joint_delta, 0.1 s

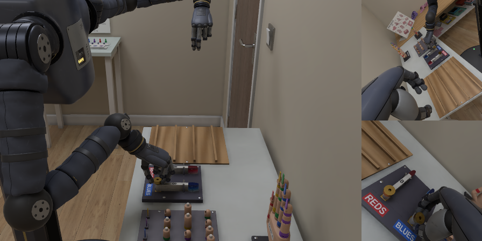R joints 4 30 -58 128 -10 -79 52, 327 -56 48, -1 1 -100, 97 23 0, 18, tips 15 30 124, 24 63 125, 6 63 126, -10 43 56, -22 42 51. L joints 71 80 -60 93 123 -92 -74, 428 402 334, 0 0 -100, 0 100 0, 30, tips 15 -24 124, 24 -69 125, 7 -69 125, -10 -40 66, -21 -39 60. Torso joints 771. Camera 449 -951 699, -5 89 -45, 100 6 0

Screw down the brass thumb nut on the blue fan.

R542554483503593581408504t500498500i500503500m500503500r500499500l501499500 L501498500501499500503499t500500500i500500500m500500500r500500500l500500500
